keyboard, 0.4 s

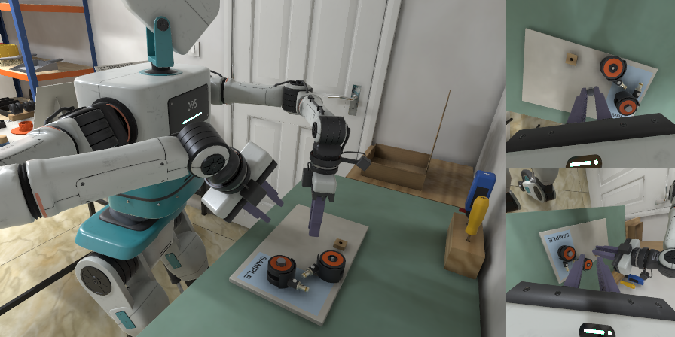R 49 355 563, 43 71 56, 61 -69 40, 30. L 171 479 674, -1 100 1, -11 1 -99, 18. Base. Camera 1372, 2 43 90, 100 -4 0

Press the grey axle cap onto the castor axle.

L> d32 s58 x18
